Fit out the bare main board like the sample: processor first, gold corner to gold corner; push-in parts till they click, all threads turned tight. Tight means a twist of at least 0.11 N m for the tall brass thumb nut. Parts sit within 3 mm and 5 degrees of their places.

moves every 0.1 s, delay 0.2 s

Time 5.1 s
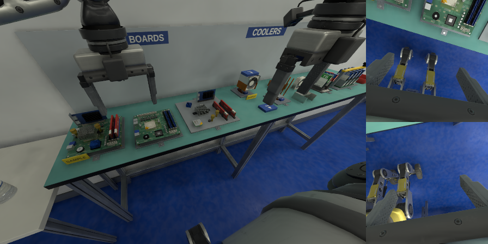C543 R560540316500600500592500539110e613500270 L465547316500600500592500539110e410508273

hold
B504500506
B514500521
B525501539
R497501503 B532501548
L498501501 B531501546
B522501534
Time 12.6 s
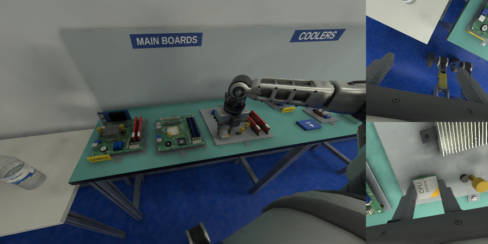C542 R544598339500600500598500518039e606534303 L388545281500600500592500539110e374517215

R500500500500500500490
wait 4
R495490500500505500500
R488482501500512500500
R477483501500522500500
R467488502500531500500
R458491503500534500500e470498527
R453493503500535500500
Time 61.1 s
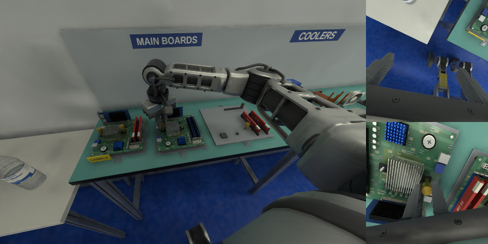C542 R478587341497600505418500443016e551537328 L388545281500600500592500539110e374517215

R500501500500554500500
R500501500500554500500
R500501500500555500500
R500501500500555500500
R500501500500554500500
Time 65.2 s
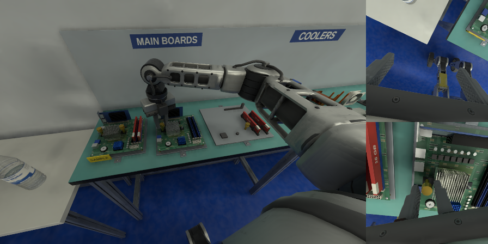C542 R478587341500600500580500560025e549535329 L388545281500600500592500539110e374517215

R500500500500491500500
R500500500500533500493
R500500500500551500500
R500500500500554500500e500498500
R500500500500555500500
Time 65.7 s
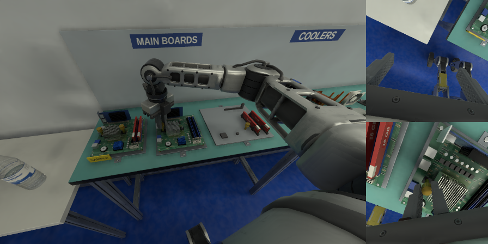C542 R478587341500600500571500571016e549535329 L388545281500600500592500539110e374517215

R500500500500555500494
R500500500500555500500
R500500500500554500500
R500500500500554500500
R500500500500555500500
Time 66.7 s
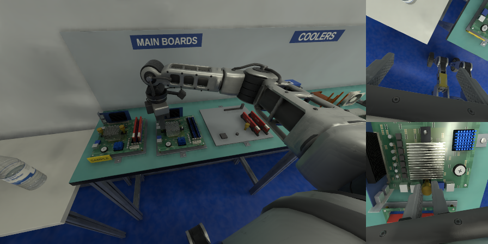C542 R478588341500600500527500404016e549537328 L388546281500600500592500539110e374518215

R500499500500554501500e502499500
R500499500500554501500
R500499500500555500500
R500499500500555500500
R500499500500554500500
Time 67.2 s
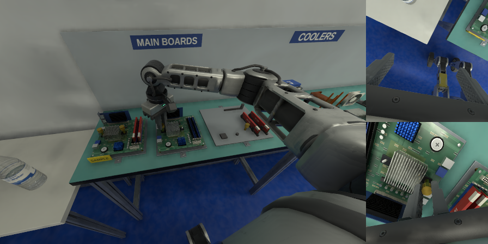C542 R478588341500600500431500428016e549538328 L388546281500600500592500539110e374518215

R500499500500554500500
R500499500500555500500
R500499500500555500500
R500499500500554500500
R500499500500554501500
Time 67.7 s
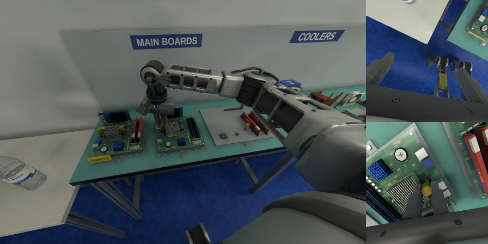C542 R478588341500600500403500524016e548539328 L388546281500600500592500539110e374518215

R500499500500555501500e500498501
R500499500500555500500
R500499500500551500500
R500499500500531500500
R500499500500510500500
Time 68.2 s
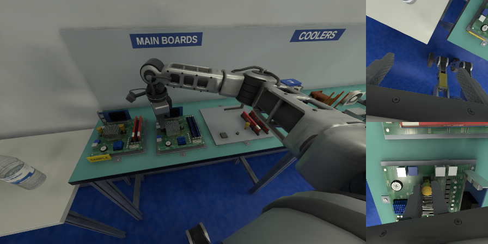C542 R478588342500600500471500596016e548540329 L387546281500600500592500540110e374518216

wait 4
R500498500
hold
hold
R500498500500477500510
R500498500500454500509
R500498500500447500500
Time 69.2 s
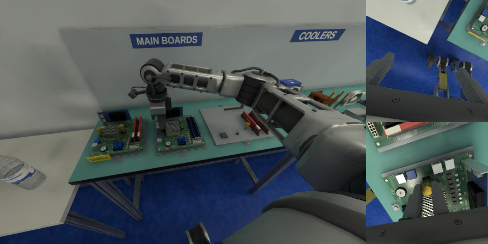C542 R478588342500600500488500599016e548540329 L388546281500600500592500540110e374518216

R500501500500446500500
R500501500500445500500
R500500499500445500500
R500500499500446500500
R500501500500446500500
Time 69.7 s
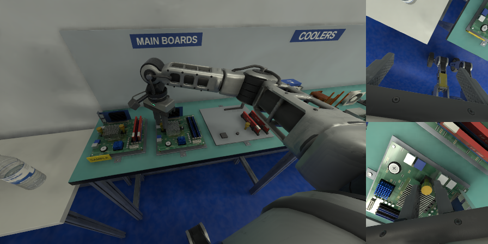C542 R478588342500600500411500547025e548539329 L388546281500600500592500540110e374518216

R500500501500446500500
R500500500500446500500
R500500500500445500500
R500500500501445500500
R500500500501446500500
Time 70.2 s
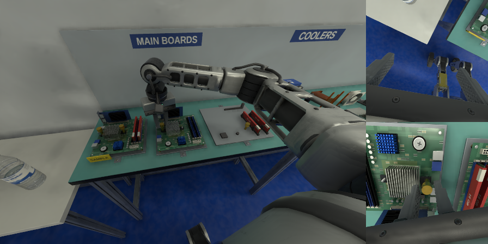C542 R478588342500600500415500448025e549538329 L387546281500600500592500540110e374518216

R500500500500446500500
R500500500500445500500
R500500500500445500500
R500500500500446500500
R500500500500446500500
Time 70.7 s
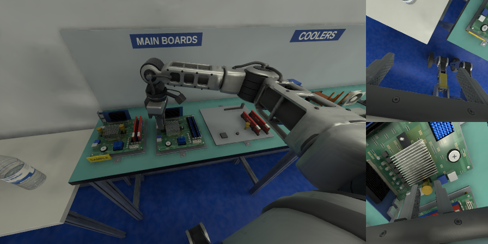C542 R478588342500600500503500400025e549537329 L387546281500600500592500540110e374518216

R500500500500445500500
R500500500500445500500
R500500500500446500500
R500500500500446500500
R500500500500446500500
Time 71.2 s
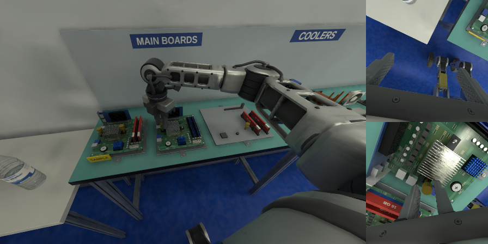C542 R478588342500600500588500452025e549536329 L387546281500600500592500540110e374518216

R500500500501446500500
R500500500501445500500
R500499500500445500500
R500500500500446500500
R500500500500453500493
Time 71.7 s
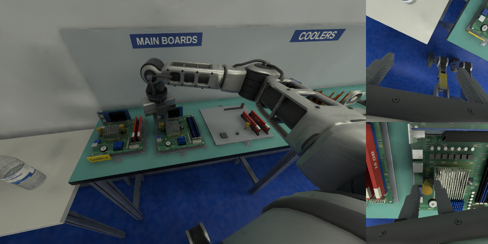C542 R478588342500600500586500551025e549535329 L388546281500600500592500540110e374518216

R500500500500492499500
R500500500500533499500
R500500500500551500493
R500500500500554501500
R500500500500555500500
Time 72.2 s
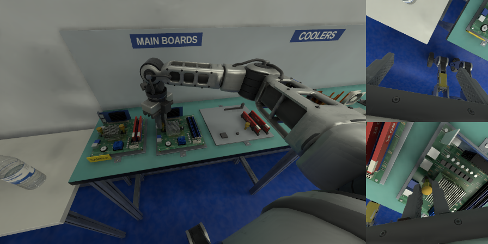C542 R478588342500600500563500578018e548535329 L387546281500600500592500540110e374518216

R500500500500555500500
R500500500500554500494e501498500
R500500500500554500500
R500500500500555500500
R500500500500555500500
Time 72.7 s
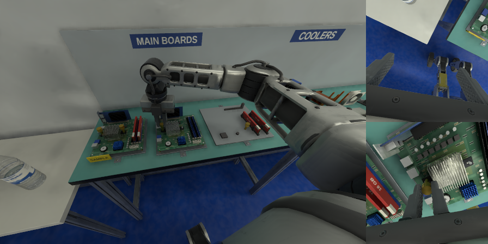C542 R478588342500600500599500485016e548536329 L387546281500600500592500540110e374518216

R500500500500554500500
R500500500500554500500
R500500500500555500500
R500500500500555500500
R500500500500554500500
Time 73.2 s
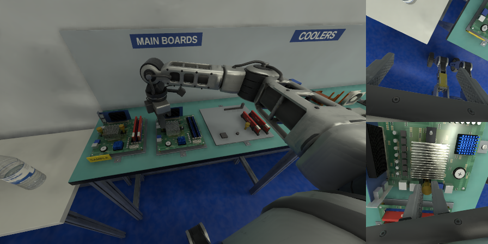C542 R478588342500600500537500407016e548536329 L387546281500600500592500540110e374518216

R500500500500554500500
R500500500500555500500
R500500500500555500500
R500500500500554500500
R500500500500554500500
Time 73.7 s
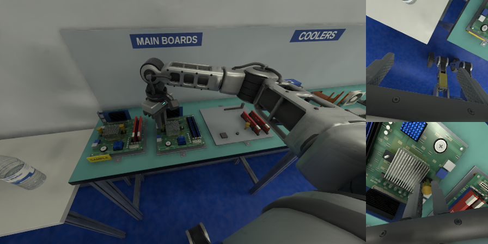C542 R478588342500600500438500421016e548538329 L387546281500600500592500540110e374518216

R500500500500555500500
R500500500500555500500
R500500500500554500500
R500500500500554500500
R500500500500555500500
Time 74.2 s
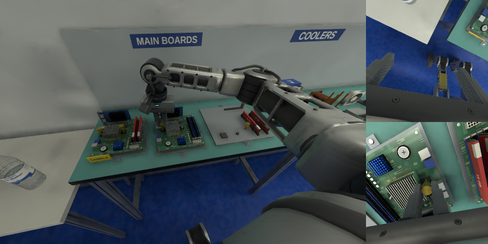C542 R478588342500600500401500514016e548539329 L387546281500600500592500540110e374518216

R500500500500555500500e500499500
R500500500500554500500
R500500500500550500500
R500499500500531500500
R500499500500511500500
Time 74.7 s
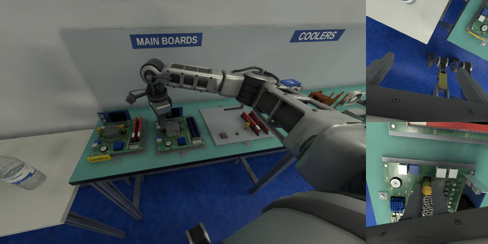C542 R478587341500600500461500592016e548539328 L388545281500600500592500539110e374517215

hold
hold
R500499500500477500510
R500499500500454500509
R500500500500446500500
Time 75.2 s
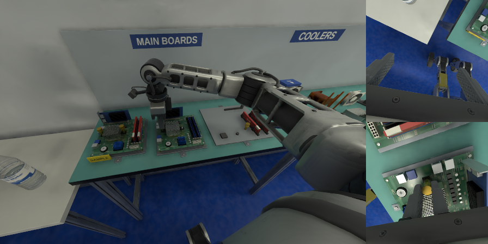C542 R478587341500600500489500599016e548540328 L388545281500600500592500539110e374517215

R500501500500446500500
R500500500500446500500
R500500500500445500500
R500500500500445500500
R500500500500446500500
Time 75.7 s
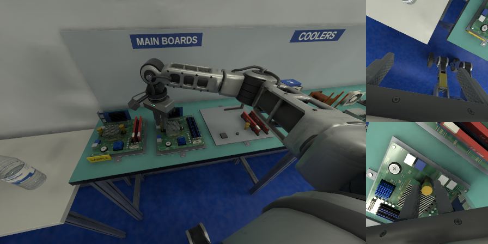C542 R478587341500600500412500547025e548538328 L388545281500600500592500539110e374517215

R500500500501446500500
R500500500501445500500
R500500500500445500500
R500500500500446500500
R500500500500446500500
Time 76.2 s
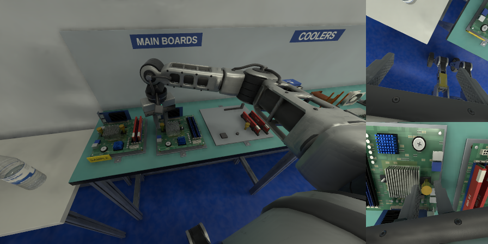C542 R478587341500600500415500447025e548537328 L388545281500600500592500539110e374517215

R500500500500445500500
R500500500500445500500
R500500500500446500500
R500500500500446500500
R500500500500446500500
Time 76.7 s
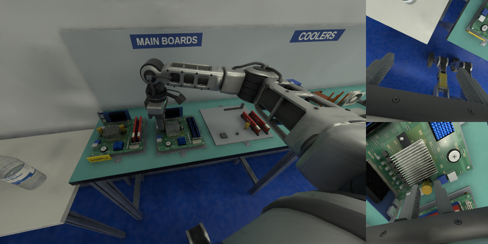C542 R478587341500600500503500400025e549536328 L388545281500600500592500539110e374517215

R500500500500446500500
R500500500500445500500
R500500500500445500500
R500500500500446500500
R500500500500446500500
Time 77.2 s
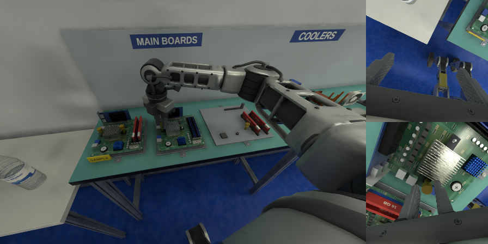C542 R478587341500600500588500452025e549535329 L388545281500600500592500539110e374517215

R500500500500445500500
R500500500501445500500
R500500500501446500500
R500500500500446500500
R500500500500453499493
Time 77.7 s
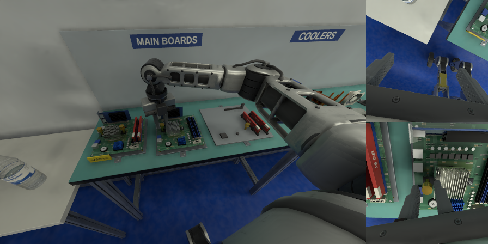C542 R478587341500600500586500551025e549535329 L388545281500600500592500539110e374517215

R500500500500492500500
R500500500500533500493
R500500500500551500500
R500500500500554500500
R500500500500554500500
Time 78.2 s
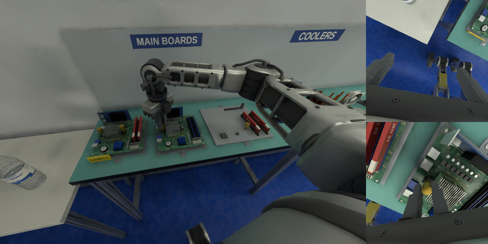C542 R478587341500600500563500578016e549535329 L388545281500600500592500539110e374517215

R500500500500555500494
R500500500500555500500e501498500
R500500499500554500500
R500500500500554501500
R500500500500555501500
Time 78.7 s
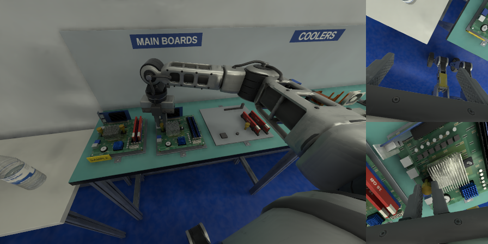C542 R478587341500600500599500485016e549535329 L388545281500600500592500539110e374517215

R500500500500555500500
R499500500500554500500
R499500500500554500500
R499500500500555500500
R499500500500555501500
